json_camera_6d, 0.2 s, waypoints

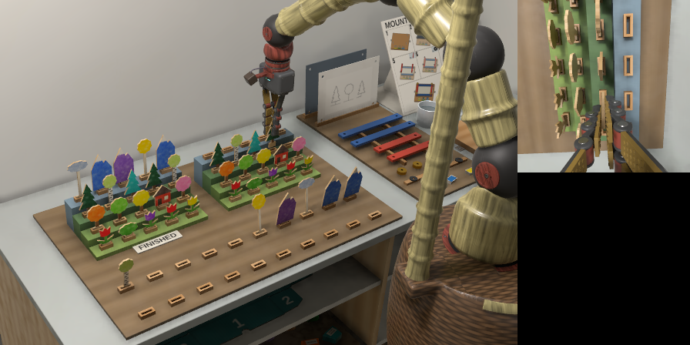R 39 -117 2050, -4 84 55, -58 -47 67, 3. Base. Camera 1155, 4 -84 -55
{"arm": {"position": [0.039, -0.117, 2.050], "rotation": [-0.816, 0.285, -0.503, -0.577, -0.467, 0.670], "gripper": 0.003}, "base": [0.000, 0.000, 0.000]}

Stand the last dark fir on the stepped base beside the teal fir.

{"arm": {"position": [0.038, -0.111, 2.054], "rotation": [-0.816, 0.285, -0.503, -0.577, -0.466, 0.671], "gripper": 0.000}, "base": [0.000, 0.000, 0.000]}
